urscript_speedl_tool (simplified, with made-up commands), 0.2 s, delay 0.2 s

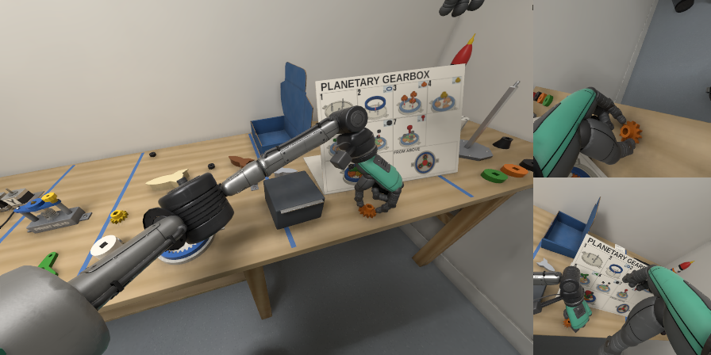R 239 -2 265, 0 100 1, 9 0 100, 96, tips 15 -12 123, 21 106 124, 4 106 125, -13 107 122, -28 104 102. L 233 358 286, -1 100 1, -86 -1 51, 14, tips 15 -27 124, 15 -68 125, 6 -44 75, -10 -40 66, -21 -39 60. Base. Camera 385, -4 66 75, 100 7 0

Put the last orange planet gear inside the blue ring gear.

right: speedl(in_tool([0.000, 0.000, 0.000, 0.00, 0.00, 0.00]), a=5)
right: rq_move(0)
right: set_thumb([0.000, 0.000, 0.000])
right: set_index([0.000, 0.000, 0.000])
right: set_middle([0.000, 0.000, 0.000])
right: set_ring([0.000, 0.000, 0.000])
right: set_little([0.000, 0.000, 0.000])
left: speedl(in_tool([0.000, 0.000, 0.000, 0.00, 0.00, 0.00]), a=5)
left: rq_move(240)
left: set_thumb([0.000, -0.007, 0.001])
left: set_index([0.000, 0.010, 0.000])
left: set_middle([0.000, 0.000, 0.000])
left: set_ring([0.000, 0.000, 0.000])
left: set_little([0.000, 0.000, 0.000])
set_base([0.000, 0.000, 0.00])
